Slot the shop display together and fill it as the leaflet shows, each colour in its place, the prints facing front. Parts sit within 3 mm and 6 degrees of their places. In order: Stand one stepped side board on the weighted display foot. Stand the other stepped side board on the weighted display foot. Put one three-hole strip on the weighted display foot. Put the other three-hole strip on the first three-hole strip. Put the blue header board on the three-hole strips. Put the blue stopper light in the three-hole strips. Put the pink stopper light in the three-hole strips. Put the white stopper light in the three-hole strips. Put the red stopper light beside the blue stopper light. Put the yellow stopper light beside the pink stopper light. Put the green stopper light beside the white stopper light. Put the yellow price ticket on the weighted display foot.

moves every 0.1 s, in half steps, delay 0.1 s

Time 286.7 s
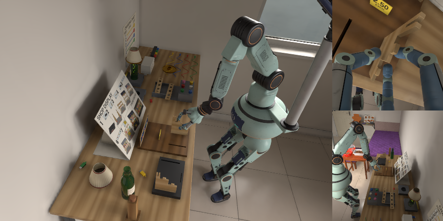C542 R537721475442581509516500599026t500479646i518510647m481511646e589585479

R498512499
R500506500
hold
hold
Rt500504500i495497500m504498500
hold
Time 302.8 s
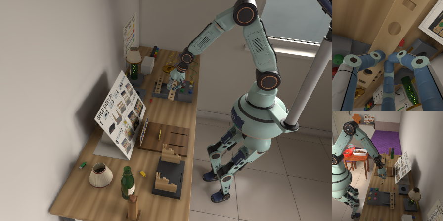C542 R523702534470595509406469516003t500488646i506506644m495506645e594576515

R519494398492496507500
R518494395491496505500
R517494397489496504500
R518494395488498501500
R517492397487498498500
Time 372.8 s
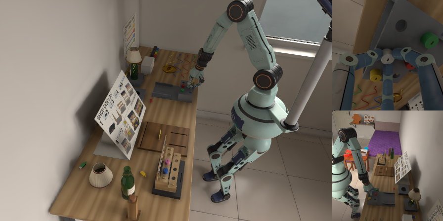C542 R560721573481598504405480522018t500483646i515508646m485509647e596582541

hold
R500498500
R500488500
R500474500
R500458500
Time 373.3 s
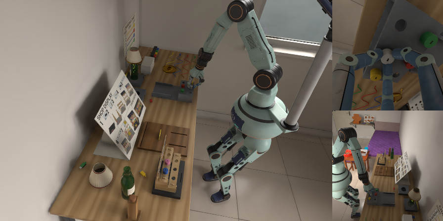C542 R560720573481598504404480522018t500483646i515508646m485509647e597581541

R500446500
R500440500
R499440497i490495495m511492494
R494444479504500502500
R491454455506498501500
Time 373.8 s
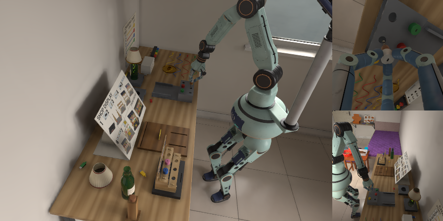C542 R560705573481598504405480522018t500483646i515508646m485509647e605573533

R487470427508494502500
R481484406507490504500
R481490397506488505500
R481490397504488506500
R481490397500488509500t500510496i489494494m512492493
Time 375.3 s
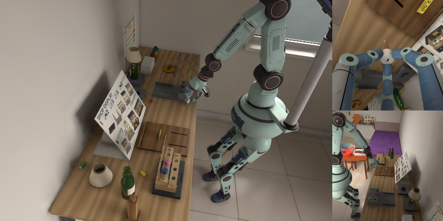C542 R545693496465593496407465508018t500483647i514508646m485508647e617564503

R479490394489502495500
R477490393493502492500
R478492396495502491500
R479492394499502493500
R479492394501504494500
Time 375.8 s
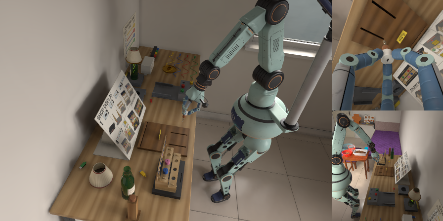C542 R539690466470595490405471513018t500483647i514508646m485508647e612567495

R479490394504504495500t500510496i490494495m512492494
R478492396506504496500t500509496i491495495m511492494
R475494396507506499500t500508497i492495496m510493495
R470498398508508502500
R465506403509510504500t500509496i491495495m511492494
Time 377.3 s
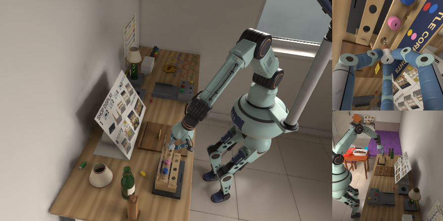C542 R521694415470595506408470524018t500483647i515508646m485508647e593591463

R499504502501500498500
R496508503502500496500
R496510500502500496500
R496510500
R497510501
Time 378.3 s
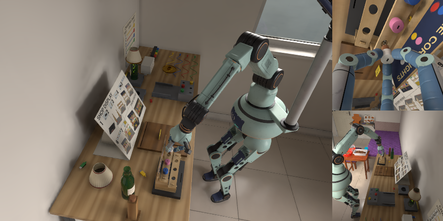C542 R520699415472596507407471524018t500483647i515508646m485508647e591594462

R498510499
R497512501
R499512502
R500510500
R500510500
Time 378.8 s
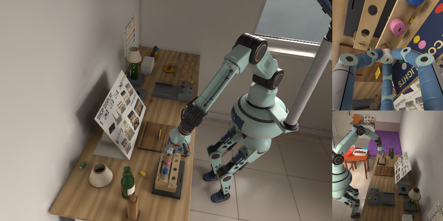C542 R520702415472596507407471524018t500483647i515508646m485508647e590595461

R498512499
R497512501
R497510501
R500510500
R500510500
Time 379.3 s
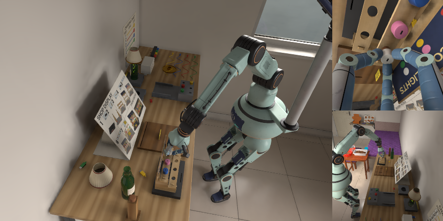C542 R519705415472596507407471524018t500483647i515508646m485508647e589597460

R500512500
R497512501
R497508501
R500506500
Ri492496496m511492494
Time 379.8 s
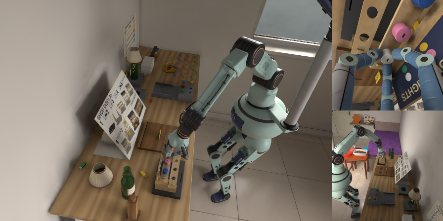C542 R519707415472596507407471524018t500483647i515508646m485508647e588598460

hold
Rt499510496i490494495m513491493
Rt499511496i488493494m514490492
Rt499509496i491494495m511492494
Rt500503499i497498499m504497499
Rt500498500i501501500m499500500
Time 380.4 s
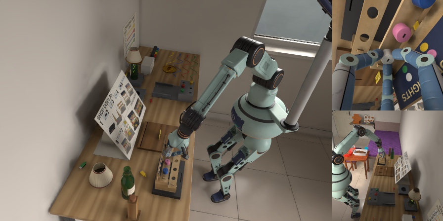C542 R519708415472596507407471524018t500483646i515509646m485509647e588598460

Rt500496500i503502500m497501500
Rt500494500i504502500m496502499
Rt500493500i506503500m494503499
Rt500496500i504502500m496503499
Rm498501500
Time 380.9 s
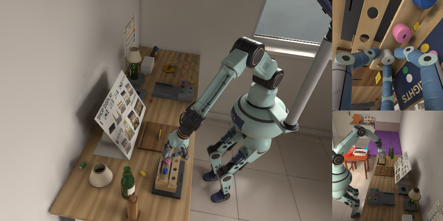C542 R519708415472596507407471524028t500477647i519511646m481511647e588598460

hold
hold
R500486500
R504468500
R515456505
R526452515
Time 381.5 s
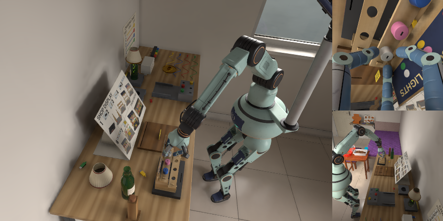C542 R519705415472596507407471524033t500475647i521513646m479512647e589597460

R539462539495496496500
R543476566489492495500m501500500
R532492589484490497500t500504499i496497499m505497498
R519502603483492498500t500501500i501500500m501500500
R511508608483496503500t500503499i497498499m504498498
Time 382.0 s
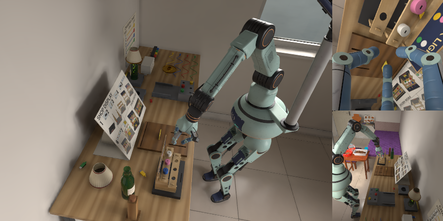C542 R529697429474596499406475521031t500476646i521512646m480512646e597582473

R511510608483498507500t500499501i501501501m498501501
R514510607488498512500i500500501
R514508607493500514500
R513508605498500517500
R513510605503498517500
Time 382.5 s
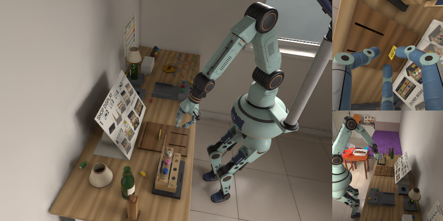C542 R532699458466593485407469522030t500477647i520512647m480511647e602573490

R514510607505498516500
R511508610510500516500
R509506609514500513500
R510508612519500511500
R511508608522500506500
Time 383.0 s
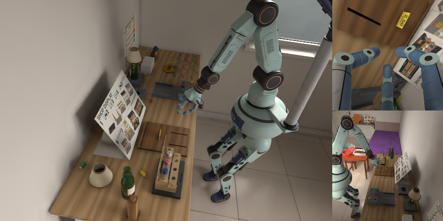C542 R536701486452587490413454518030t500477647i520512647m480512647e605570499

R511508605525500503500
R511510605527500500500
R510510607525500494500
R509510605522502491500
R510510607520502487500
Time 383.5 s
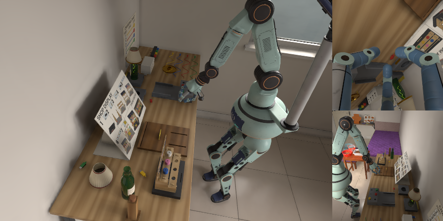C542 R539704516450586508414450507030t500477647i520512647m480512647e604570507

R511510605514504485500
R510510607508506484500
R509510605503508484500
R510512607500508482500
R511516605495508482500
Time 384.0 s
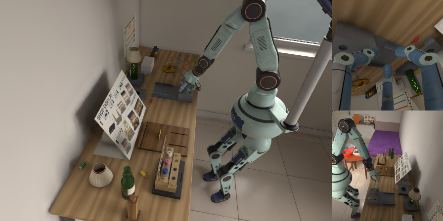C542 R542706545463591519408461505030t500477647i520512647m480512647e601572517

R512520602491508482500
R514524594487506485500
R513526582484502488500
R508520557483498489500
R505512536483496494500
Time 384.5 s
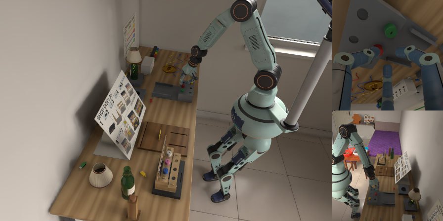C542 R546711571478597511404476513030t500477647i520512647m480512647e596578533

R502506514492496498500
R500502504497498501500
hold
hold
R500514500
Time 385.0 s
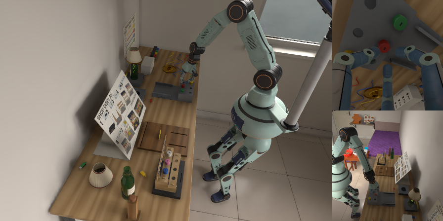C542 R546713575480598502403480512030t500477647i520512647m480512647e595581539

R501528498
R500534500
R500530500
R500522500
R500512500
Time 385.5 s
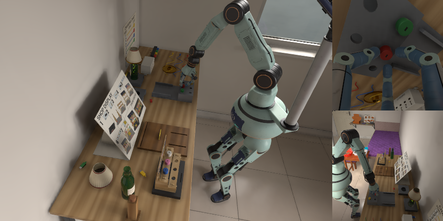C542 R546720575480598502403480512030t500477647i520512647m480512647e592585541

hold
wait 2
Rt500506500i495497500m505498500
hold
Rt500506500i495497500m505497500
Rt500501500i495497500m505497500
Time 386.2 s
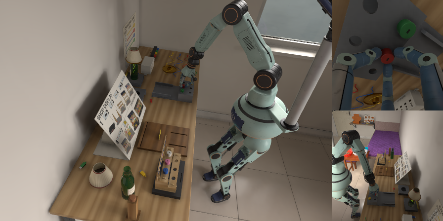C542 R546721575480598502403480512023t500481647i517510647m483510647e591586542

R500500500t500500499i499500499
Rt500505498i495497498m504498498
Rt500510496i490495495m508495495
Rt500514494i485492492m513492492
Ri486491492
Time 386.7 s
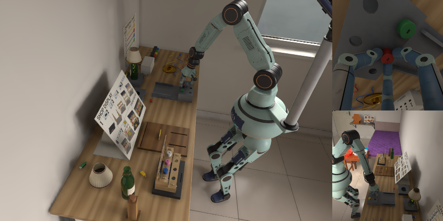C542 R546721575480598503403480512019t500482647i515509647m485509647e591586542

hold
hold
R500486500m513493493
R500472500
R500458500
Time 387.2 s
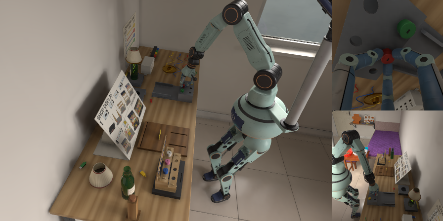C542 R547720575480598502403480512018t500483647i515509647m486508646e592585541

R498448499
R500440500
R499438497
R499446479503500499500
R497456456506500501500
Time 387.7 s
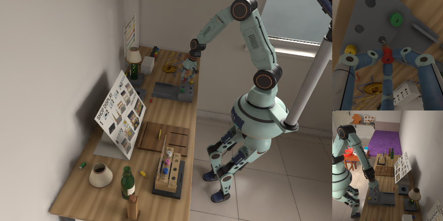C542 R546705575480598503403480512018t500483647i515509647m486509646e599577535

R496474427506496501500
R497488403506492501500
R494496394505490503500
R494498394505490504500
R496498395503492508500
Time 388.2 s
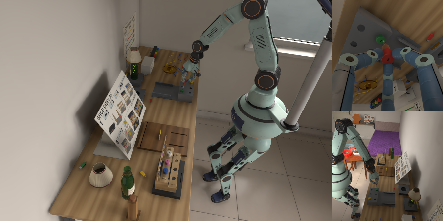C542 R545699554478597508403478506018t500483647i515509647m486509646e605570521

R496496395500492509500
R496496395498490508500
R494496394496490507500
R494496394494492508500
R494496394490494506500
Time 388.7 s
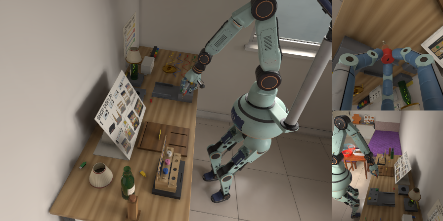C542 R543698525470595507405470498018t500483647i515509647m486509646e610567510

R494496394488496505500
R493496392489496504500
R493496392488496501500
R493496392487498500500
R493496392487500498500
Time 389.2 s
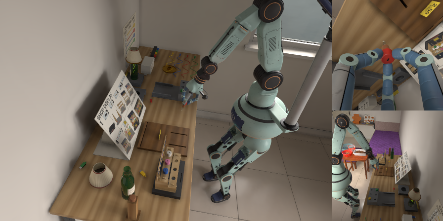C542 R541697496466594497406466497018t500483647i515509647m486509646e611566502

R494496390487500496500
R493498392487500494500
R493498392490500493500
R493496392495500493500
R491496391497502492500
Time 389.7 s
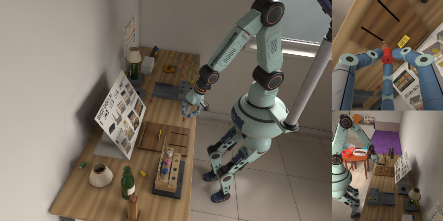C542 R540696467470594488405469500018t500483647i515509647m486509646e608569494

R491498391499502493500
R491500395501502494500
R490500393503502495500
R489500392504504495500
R488502394505506498500
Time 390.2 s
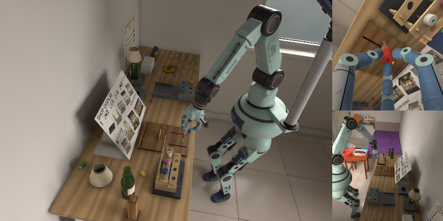C542 R537696437475596489403476502018t500483647i515509647m486509646e602575481

R485502395506506501500
R483504394507506504500
R481506393508508506500
R481506397507510508500
R482508404505510509500
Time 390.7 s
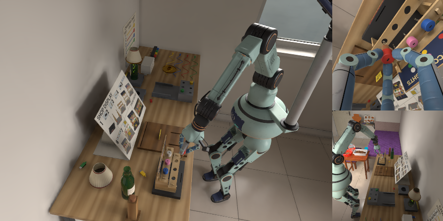C542 R533696408474597498404475507018t500483647i515509647m486509646e597587463

R481518426503510508500t500511495i487490492
R479526447501508507500
R482526469500504504500
R489518486
R494508495
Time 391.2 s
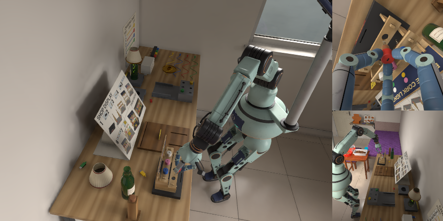C542 R528701390469595504406469514018t500483647i515508646m486509646e594602449

hold
hold
hold
R500504500
R500508500
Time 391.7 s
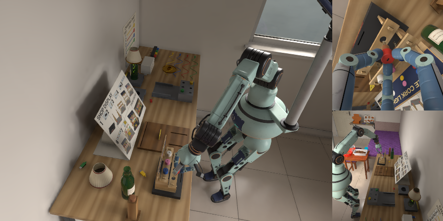C542 R527702390469595503406469514018t500483647i515508646m486509646e594603449

R500510500500502500500
R499510502
R497512501
R498512499
R500510500
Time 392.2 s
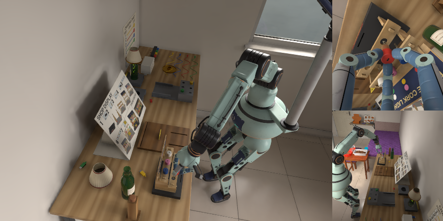C542 R527705390469595504406469515018t500483647i515508646m486509646e593605448

R500510500
R497510501
R497510501
R498512499
R498512499
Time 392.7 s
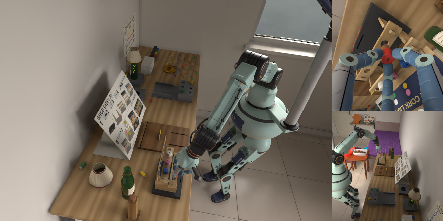C542 R526708390469595504406469515018t500483647i515508646m486509646e592606447

R498512499
R499512502
R499510502
R500510500
R498510499
